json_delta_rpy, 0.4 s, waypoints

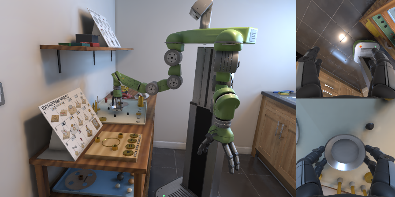R 338 -553 908, 0 0 -100, 17 99 0, 99, tips 19 -60 147, 18 55 147, -18 56 147, -18 -59 147. L 356 390 954, 0 0 -100, 0 -100 0, 126, tips 18 74 147, 18 -74 147, -18 -74 147, -18 74 147. Base. Camera 979 749 1378, -57 -78 -26, -81 58 4

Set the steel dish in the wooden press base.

{"right": {"position": {"x": 77.2, "y": 121.1, "z": 21.3}, "rotation": {"roll": 0.2, "pitch": 0.1, "yaw": 0.0}, "grip": 0.66, "thumb": {"thumb_x": -0.2, "thumb_y": 11.6, "thumb_z": 1.0}, "index": {"index_x": 0.0, "index_y": -17.7, "index_z": 0.9}, "middle": {"middle_x": 0.0, "middle_y": -17.7, "middle_z": 1.0}, "ring": {"ring_x": 0.0, "ring_y": 18.0, "ring_z": 1.7}}, "left": {"position": {"x": 0.3, "y": 0.8, "z": -0.4}, "rotation": {"roll": -0.1, "pitch": -0.1, "yaw": 0.0}}}
